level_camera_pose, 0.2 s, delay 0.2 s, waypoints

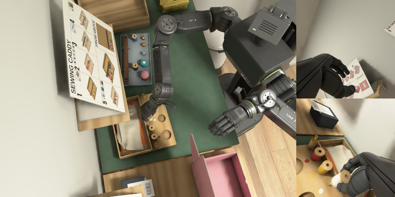R -54 1365 426, 0 100 0, -80 0 -60, 20, tips 12 23 104, 20 55 105, 6 55 105, -9 36 47, -18 35 42. L 179 968 260, -71 54 -45, 46 84 29, 26, tips 13 -20 104, 18 -59 105, 4 -59 105, -11 -60 102, -23 -61 92. Base. Camera 1458, -4 93 36, 100 4 0
R487841356500600500420500440020t500500500i500500500m500500500r500500500l500500500 L545742315429554455546584529026t500500500i500500500m500500500r500500500l500500500 B500500500

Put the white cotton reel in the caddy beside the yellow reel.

R486843356500600500420500440006t503522492i498488496m499489496r501499501 L545742315430555455547583529026m500499500r500501499 B500501500
